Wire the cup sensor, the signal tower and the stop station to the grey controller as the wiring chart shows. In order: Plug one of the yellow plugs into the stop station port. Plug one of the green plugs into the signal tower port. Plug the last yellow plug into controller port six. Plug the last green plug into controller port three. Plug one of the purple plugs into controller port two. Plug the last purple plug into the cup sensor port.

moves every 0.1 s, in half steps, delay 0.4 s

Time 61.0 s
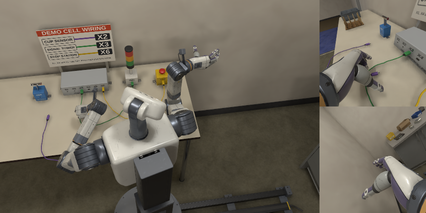C554 R563787542530514594595496470096t515488623i521606624m504606625r487607622l472604602e525864509 L396890519496589545600500507070t515511623i515397625m506456574r490460566l479461559e389877430

L512550495500510500500t500484498i500516500
L511542497501510498500t500487493i500512495
L507526498t500488487i501513483
L502510501500502500500t500490486i501511484
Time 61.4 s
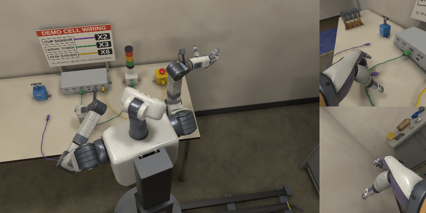C554 R563787542530514594595496470096t515488623i521606624m504606625r487607622l472604602e525864509 L397893519497589545600500505067t515508624i515397624m506456574r490460566l479461559e389878428

Lt501492490i501509489
L500500500t500494496i500503500m500500499
Lt500498498i500502499m500500501
Lt500497499i501505498m500501500
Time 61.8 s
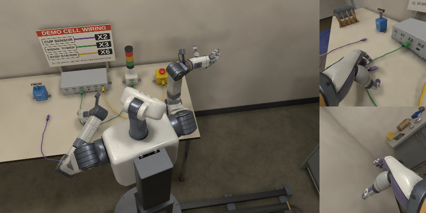C554 R563787542530514594595496470096t515488623i521606624m504606625r487607622l472604602e525864509 L399900519501589545600500500035t516488614i516420614m506456574r490460566l479461559e389879425

L496508499t501496499i501506498m500500501
L488520498500502500500
L480534498500504500500t500497500
L477540499500506500500t500498500
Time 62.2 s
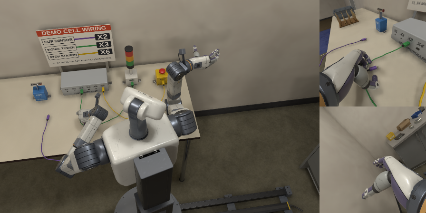C554 R563787542530514594595496470096t515488623i521606624m504606625r487607622l472604602e525864509 L399900519500589545600500500026t516482607i516425608m506456574r490460566l479461559e389879425

L484540499
L492534500500502500500t500500499i500501500
L502526499500502500500t501497499i501505499m500500498r500500499l500500499e496500493
L508516500500506500500t500499500i500501500m500500499r500500501l500501500
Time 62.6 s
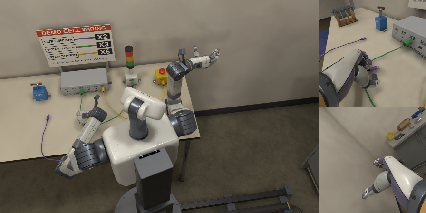C554 R563787542530514594595496470096t515488623i521606624m504606625r487607622l472604602e525864509 L396905518501589545600500498019t516477607i517431607m506456575r490460566l479461559e387879421

L513508500500506500500t501495499i501504499m500500498r500500499l500500499
L516506501500508500500t500500501i499498501m500500501r500500501l500500501
L515502500
hold
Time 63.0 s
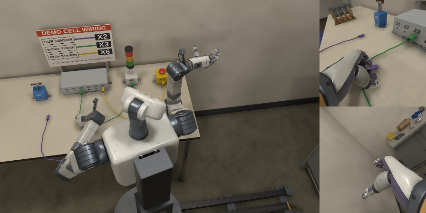C554 R563787542530514594595497470096t515488623i521606624m504606625r487607622l472604602e525864509 L395911518502589545600500495015t517475606i518433607m506456574r490460565l479461559e387879419

Li500499500
L500502500
Lm500500501
hold
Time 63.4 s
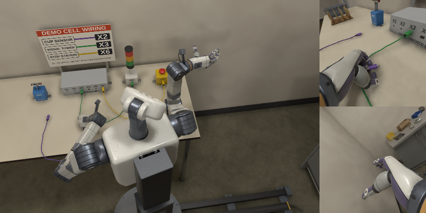C554 R563787542530514594595497470096t515488623i521606624m504606625r487607622l472604602e525864509 L398912518504589545600500491015t517474607i517432608m506456574r490460566l478461560e387879419

hold
L494502500500508500500t501495500i501505500
L489502501500514500500
L489502501i500505500
Li499500500
